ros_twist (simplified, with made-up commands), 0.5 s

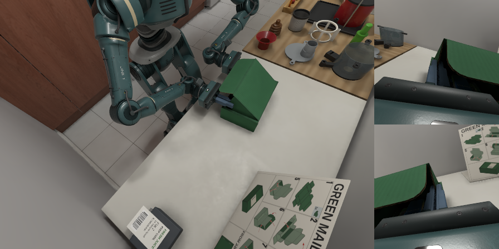R 444 -114 110, 100 8 2, 8 -100 -4, 2. L 423 97 110, 99 12 1, 12 -99 2, 2. Base. Camera 599 -526 710, -35 35 -87, 79 61 -8

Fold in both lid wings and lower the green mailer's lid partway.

right_twist: {linear: {x: 0.000, y: 0.000, z: 0.000}, angular: {x: 0.00, y: 0.00, z: 0.00}}
right_gripper: {position: 0.000}
left_twist: {linear: {x: -0.001, y: 0.001, z: 0.000}, angular: {x: 0.00, y: -0.01, z: 0.00}}
left_gripper: {position: 0.052}
cmd_vel: {linear: {x: 0.000, y: 0.000}, angular: {z: 0.000}}
